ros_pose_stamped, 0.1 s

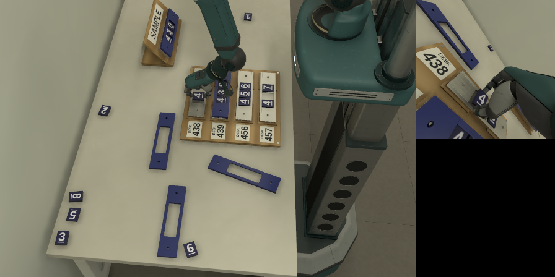R 424 -87 827, 0 -20 -98, 100 2 0, 24, tips 15 18 125, 15 70 126, 6 44 66. Base. Camera 294 917 1989, 5 -58 -81, -100 -10 0
pose: {position: {x: 0.4236, y: -0.0872, z: 0.8271}, orientation: {x: 0.697, y: 0.709, z: -0.071, w: 0.073}}
gripper: {position: 0.0236}
thumb: {thumb_x: 0.0151, thumb_y: 0.0182, thumb_z: 0.1246}
index: {index_x: 0.0150, index_y: 0.0696, index_z: 0.1257}
middle: {middle_x: 0.0063, middle_y: 0.0440, middle_z: 0.0656}
base: {forward: 0.0000, left: 0.0000, turn_left: 0.000}

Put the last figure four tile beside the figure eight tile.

pose: {position: {x: 0.4257, y: -0.0867, z: 0.8212}, orientation: {x: 0.685, y: 0.719, z: -0.077, w: 0.083}}
gripper: {position: 0.0084}
thumb: {thumb_x: 0.0151, thumb_y: 0.0232, thumb_z: 0.1238}
index: {index_x: 0.0155, index_y: 0.0652, index_z: 0.1250}
middle: {middle_x: 0.0063, middle_y: 0.0438, middle_z: 0.0673}
